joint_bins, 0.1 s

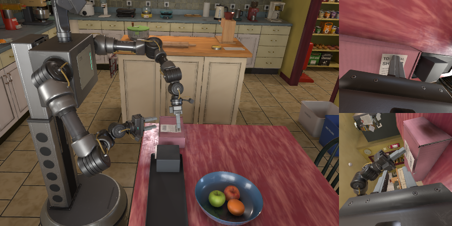R joints 37 32 -104 121 64 -28 -72, 473 -50 130, 85 53 -7, -5 -5 -100, 39. L joints 90 8 -116 75 -42 8 -15, 607 2 81, 12 -37 -92, 3 -93 37, 0. Torso joints 714. Base. Camera 552 -1214 832, 0 88 -48, 100 2 3

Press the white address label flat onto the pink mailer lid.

132 139 128 138 126 127 130 166 129 129 129 130 127 128 129 0 128 128 128 128
